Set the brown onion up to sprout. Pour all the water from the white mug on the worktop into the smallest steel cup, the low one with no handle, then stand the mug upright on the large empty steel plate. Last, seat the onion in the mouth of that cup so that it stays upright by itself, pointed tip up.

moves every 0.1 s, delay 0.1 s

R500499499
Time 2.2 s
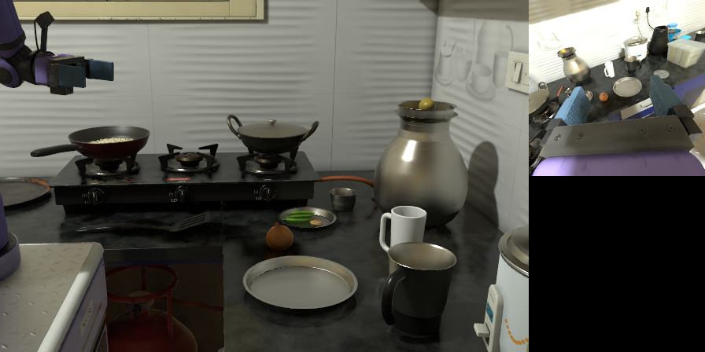C517 R419535534596507472472499404094e373445492

R502499498501502500500
R505499497503504500500
R510500496506508500500
R515501494509512501500
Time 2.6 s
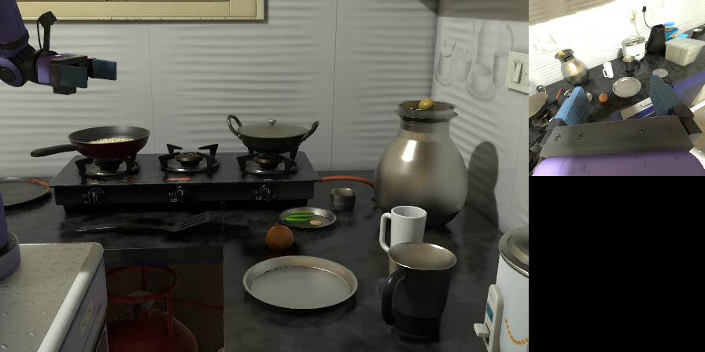C517 R421535534594508468467502405094e373445492

R521502493512516501500
R526502492514520500500
R529503490516524499500
R530503490517525499500
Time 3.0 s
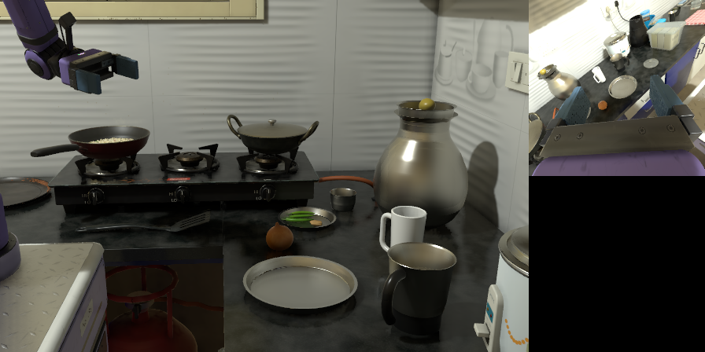C517 R433536530579519442439522424094e378446497

R531504491517525498500
R532504491518526496500
R531505491517525495500
R531505491516525495500
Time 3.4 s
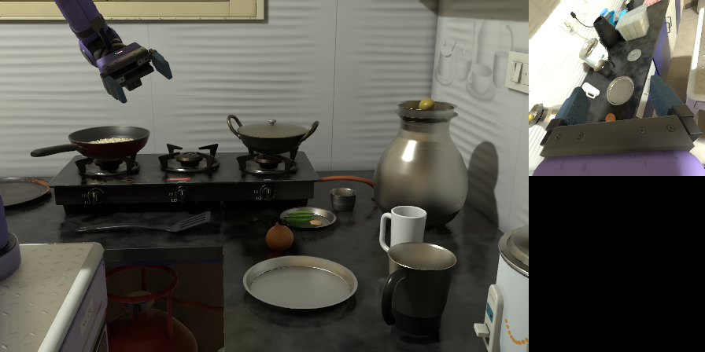C517 R445538528557532424420539455094e382447501

R533506491516526494500
R533506492516525493500
R534507492515525492500
R535507492515525491500
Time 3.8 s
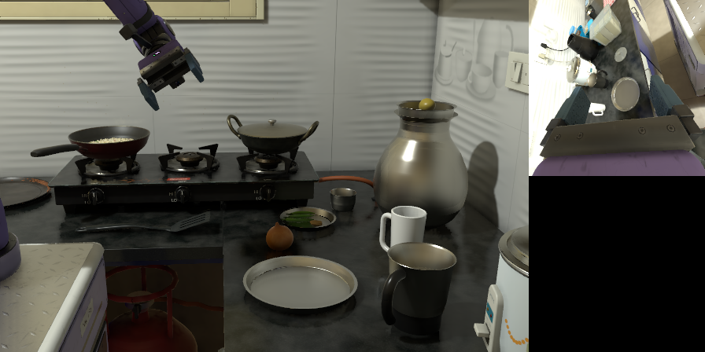C517 R459541525529547417415553500094e390450508

R536508492514526491500
R537509493514526490500
R538510493513526490500
R540511492513526490500
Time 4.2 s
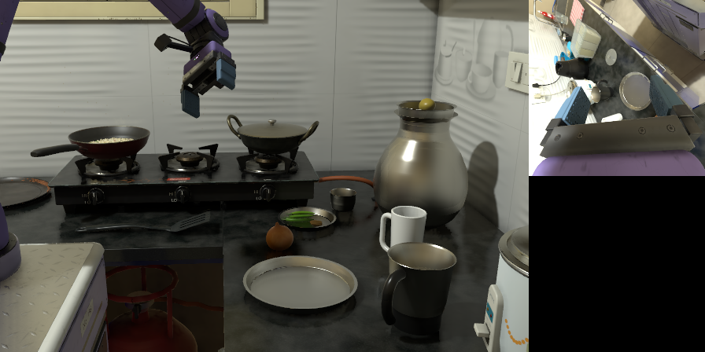C517 R476546522504562422432559544094e401455514

R541512493513526490500
R543513493512526489500
R544514493511526490500
R546515493512527490500
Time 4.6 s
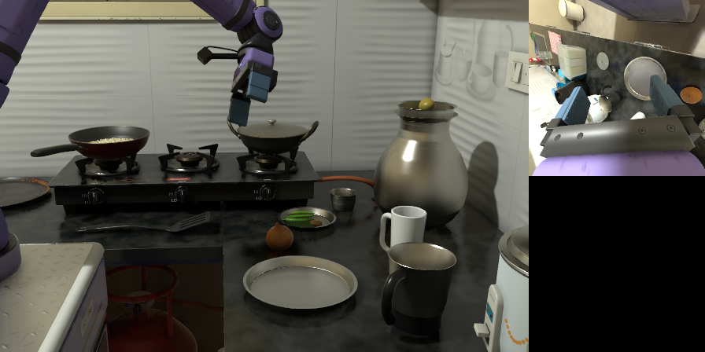C517 R495551520486576437466556575094e415463519

R547517493511527490500
R547518493511527490500
R547520494511527491500
R549521493512528491500
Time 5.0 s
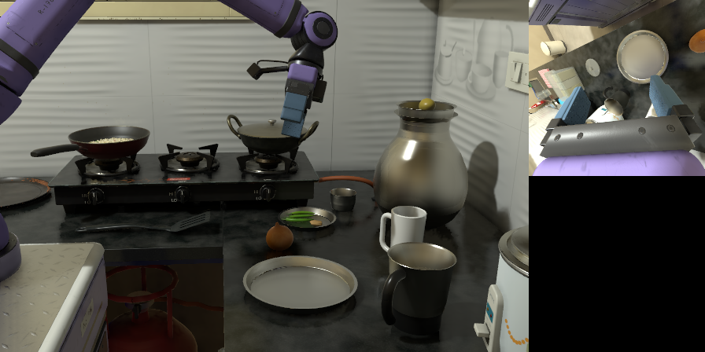C517 R519560518474589462515542589094e438476519

R550523493512527492500
R550524493512527493500
R549526495512528494500
R548527496513528495500
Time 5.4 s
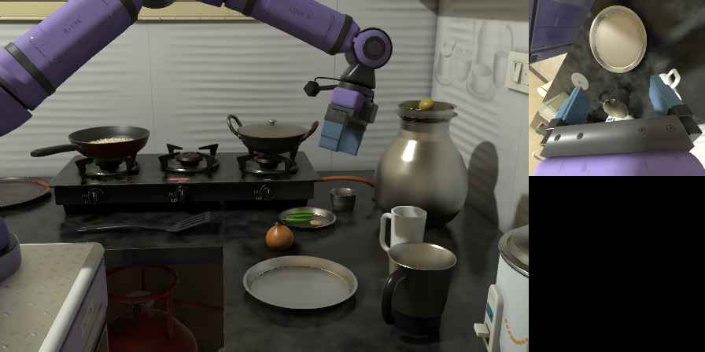C517 R542571516474596490555524580094e457491513

R548529495514527496500
R546529496514527497500
R542528497514526498500
R540528497514525499500
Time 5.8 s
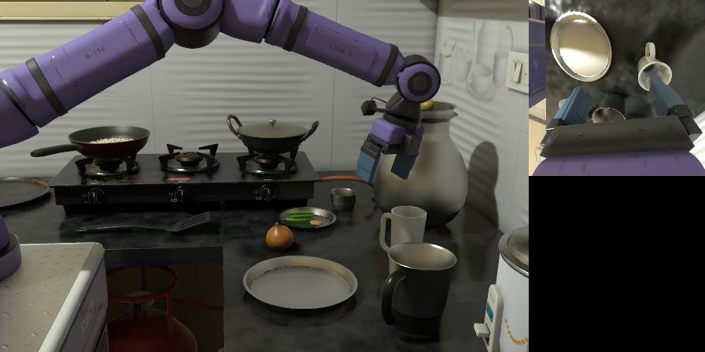C517 R560582514478596516581509558094e470504505

R534524497512521499500
R526519499510517499500
R517513500508512500500
R510508499506507500500
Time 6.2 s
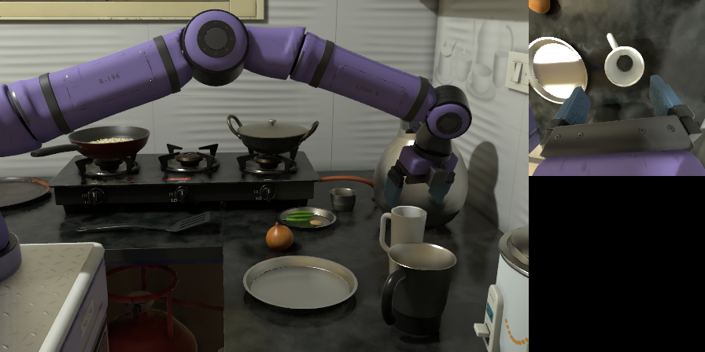C517 R575592513486592536595501532094e480519495

R505504499503504500500
hold
hold
hold
hold
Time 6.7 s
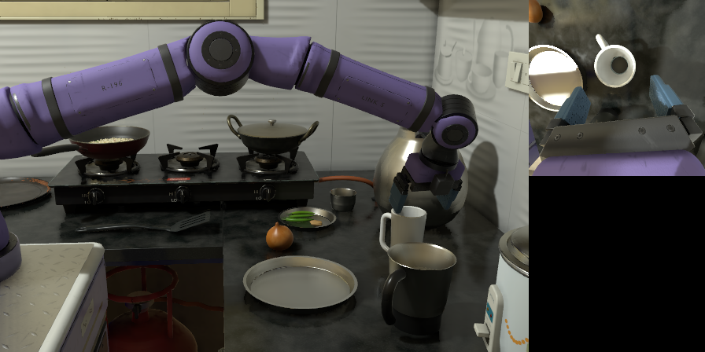C517 R577594513488591540596500527094e482523492

hold
R498498500
R498497500
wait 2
R498499499
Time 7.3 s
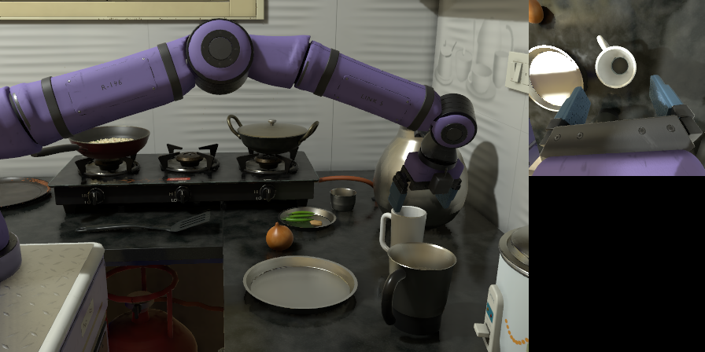C517 R577594514488591540596500527094e482523492

R498502501
R498506505
R496512509
R495517512501500499500
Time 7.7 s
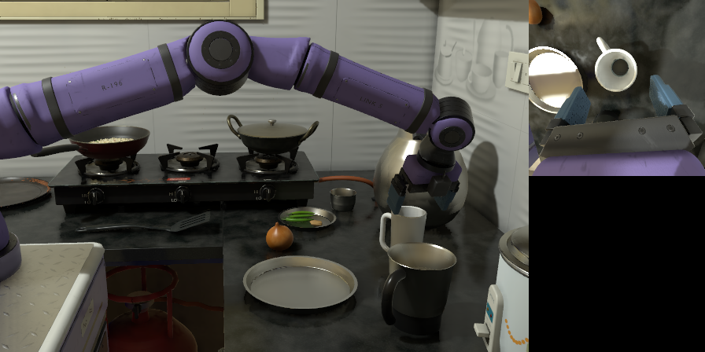C517 R576596515488591540596501527094e482523493

R495520512
R495521512
R496519510
R497516507
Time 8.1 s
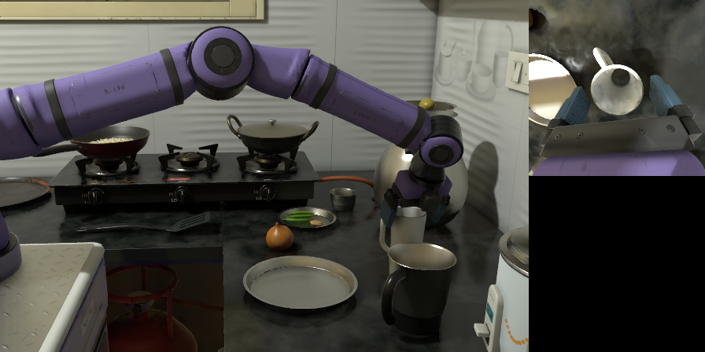C517 R574606521489590541596500528094e482526496

R498511504
R498506503
hold
hold
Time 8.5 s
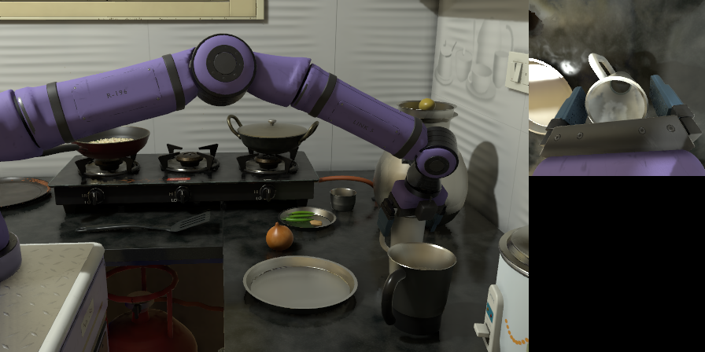C517 R574610523489590541596500527094e482529498

R499498499500500500460
R499499499500500500460
R499499499500500500460
R499498499500500500479
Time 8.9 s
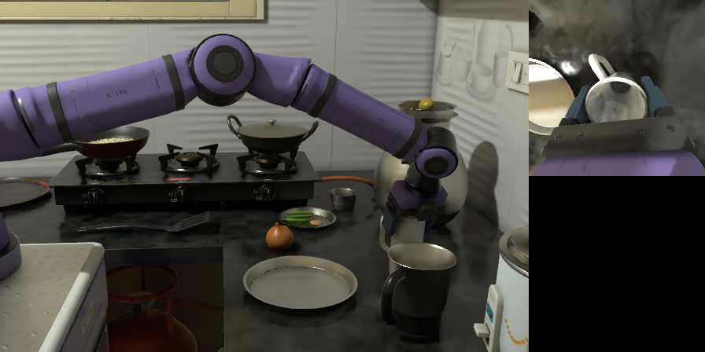C517 R574610523489591541596500527069e482529498

hold
hold
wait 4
R499498498
hold
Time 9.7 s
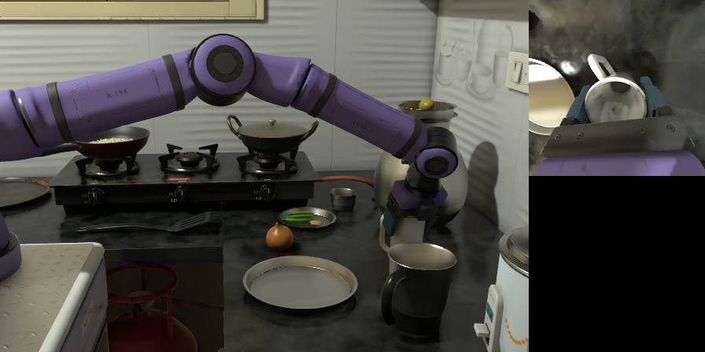C517 R574610523489591541596500527068e482529498

R500498498
hold
hold
R499496499
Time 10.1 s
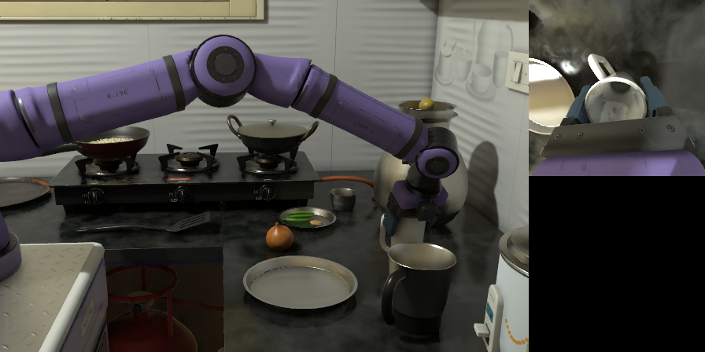C517 R574610523488591541596500527068e483529497

R499495499500501499500
R498493500500505500500
R497492501500510500500
R497492501500516500500
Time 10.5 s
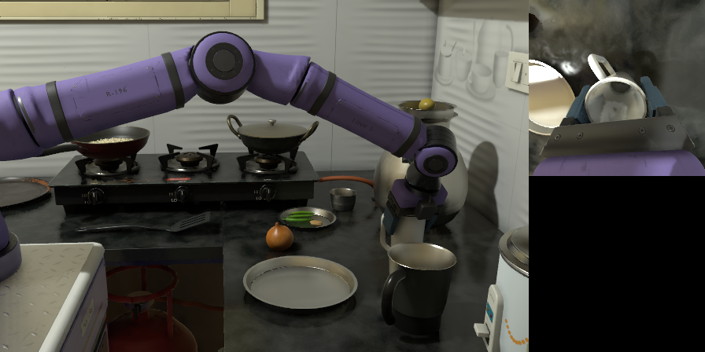C517 R574610523490591541597500524068e482527498

R497493501500521500500
R496494501500523500500
R495496502500524500500
R495497502500525500500
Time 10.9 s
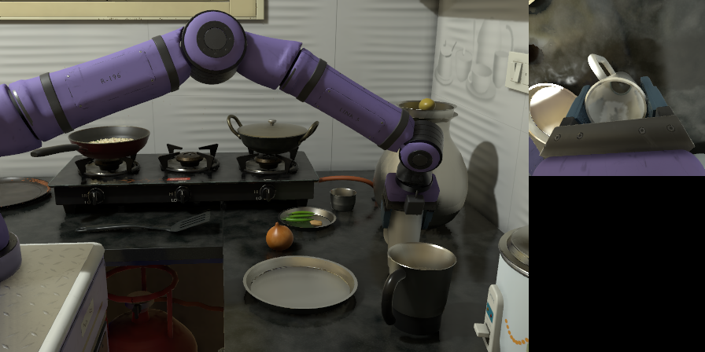C517 R573607524502591542600500495068e478519502

R496497501500525499500
R496497501500525499500
R495498502500525500500
R495497501500525500500
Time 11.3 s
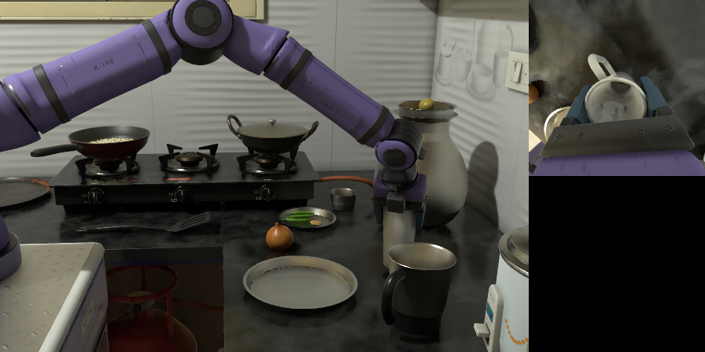C517 R571607525519590539591500457068e472511508

R496497501500525500500
R496498501500525500500
R495498501500525500500
R495498500500525500500
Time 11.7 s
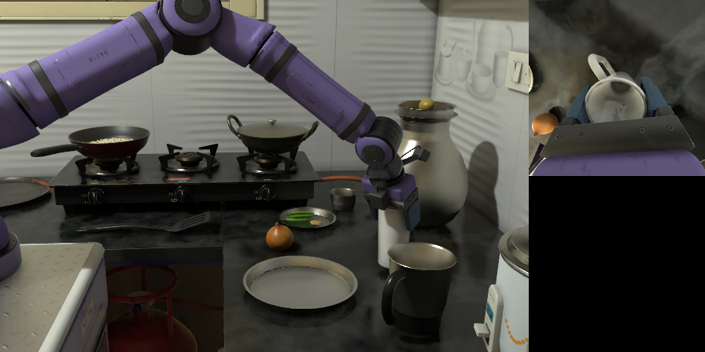C517 R570607526533590527564500423068e465507518

R495499500499524500500
R495500501499522500500
R496501501500519499500
R497501499500513499500
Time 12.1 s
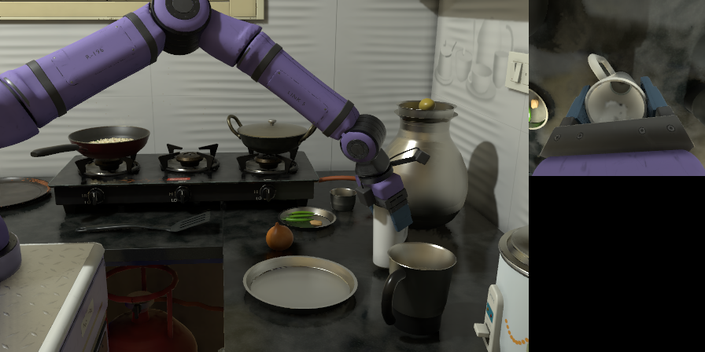C517 R568608527539591516536500407068e460509527

R497500499500508500500
hold
R499498499500501500500
hold
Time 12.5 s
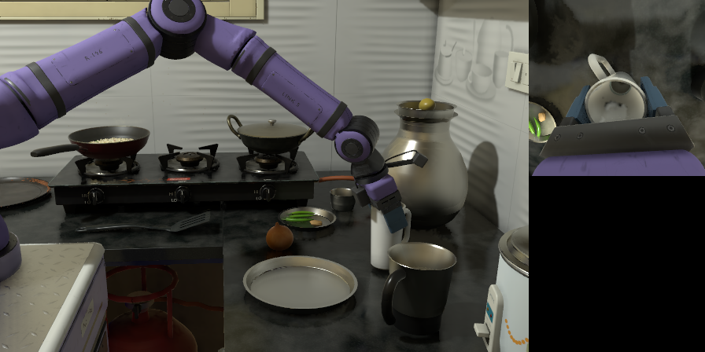C517 R567609527542590510523500403068e458511531

hold
hold
hold
hold
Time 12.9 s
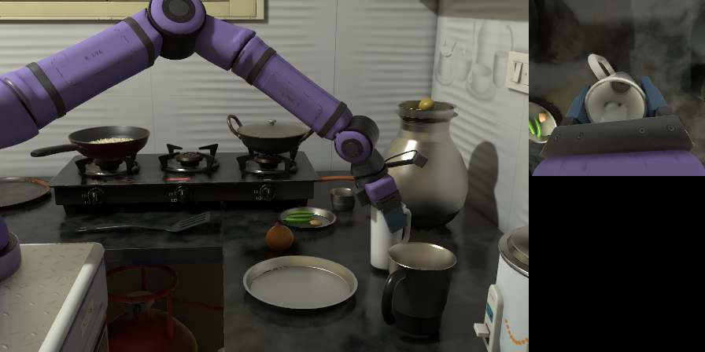C517 R567609527542590510523500403068e458511532

R499499498
hold
hold
hold
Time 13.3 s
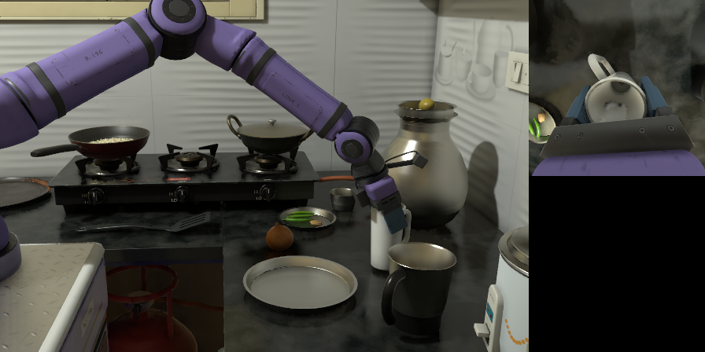C517 R567609527542590510523500403068e458511532

R500498499
R500501500
R499503500
R499503499
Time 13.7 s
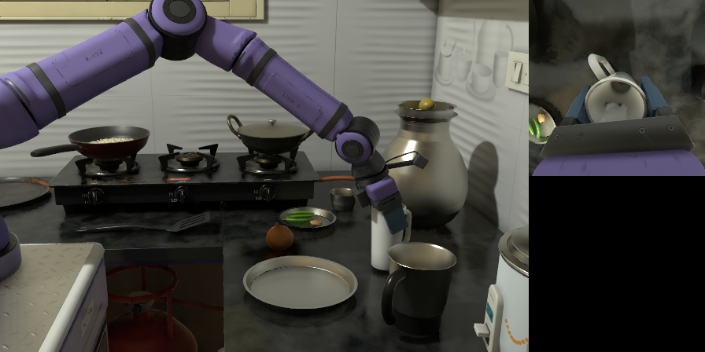C517 R568610527542590510523500403068e459511532

R499503498
R499498499
hold
hold
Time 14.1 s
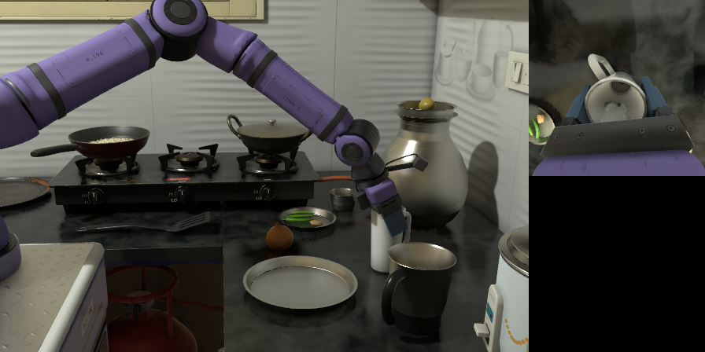C517 R568610527542590510523500403068e459512532

hold
hold
hold
R499498498500500500525
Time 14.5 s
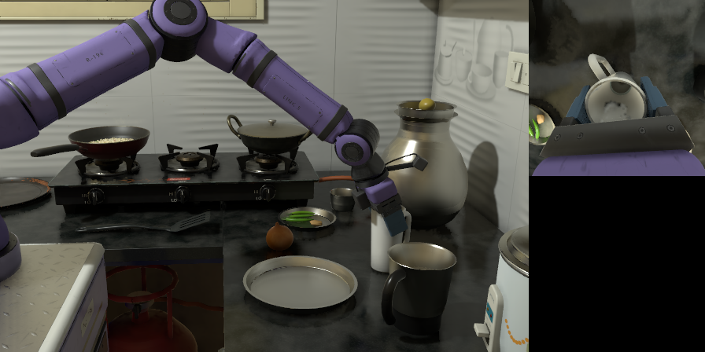C517 R568610527542590510523500403068e459512532

hold
R499499499
hold
R499497499
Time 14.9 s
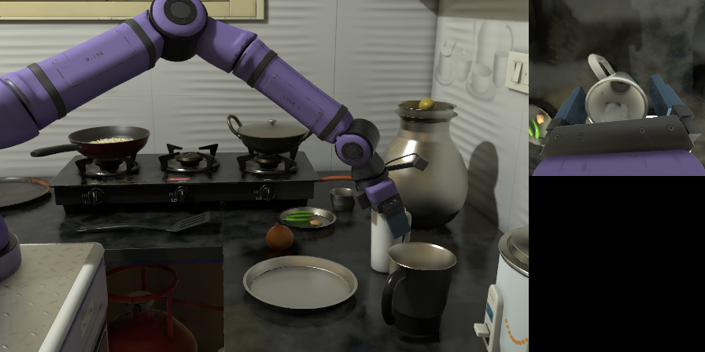C517 R568610527542590510523500403093e459512532

R498493499
R495489498
R492484495499500499500
R490479492498499497500
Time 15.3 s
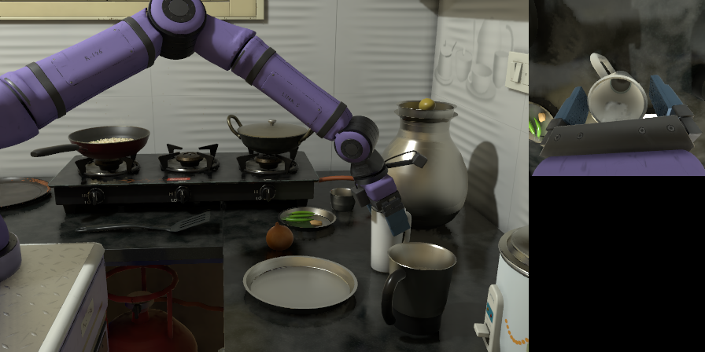C517 R567608527542590510523500403093e458510532

R488475490497497494500
R488476488497495491500
R489482488496494488500
R490488489496493486500
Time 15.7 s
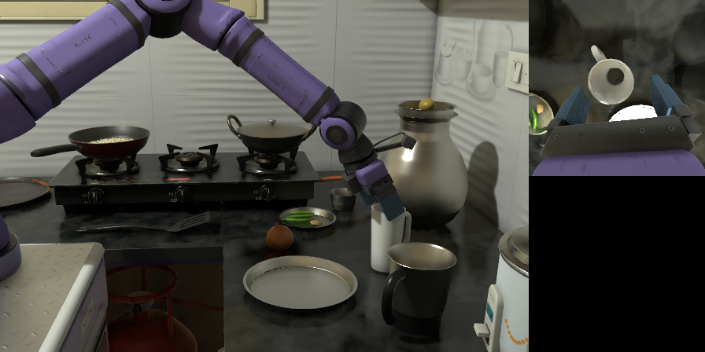C517 R562598522551585508528493404093e451495526

R492501491497494490500e512471445
R495507492498497495500e521483438
R497502499499497496500e521488434
R499488501500497495500e515489437
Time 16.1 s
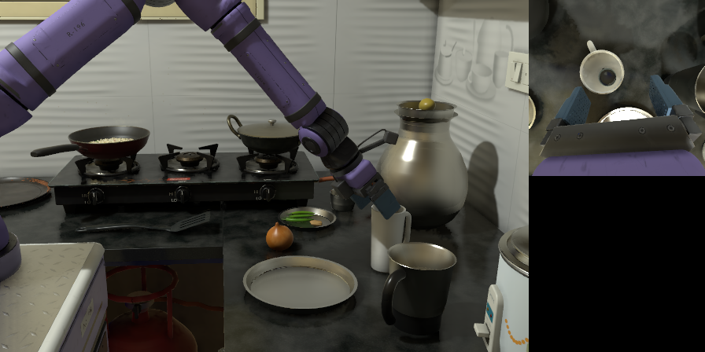C517 R559599519561579508532484407093e456486507

R498489500500498496500e510494454
R498496498500498497500e508500469
R499499500500497496500e508503476
R499498499500498496500e507503477
